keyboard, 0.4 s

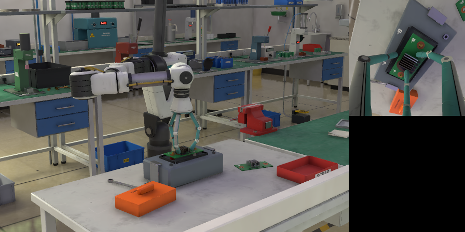R 24 562 1806, 0 100 0, 64 0 -76, 59, tips 0 -36 200, 31 18 199, -32 18 199. Base. Camera 671, 0 23 97, 100 1 0

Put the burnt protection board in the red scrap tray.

> x14 thumb 0 7 0 index -6 -4 0 middle 6 -3 0
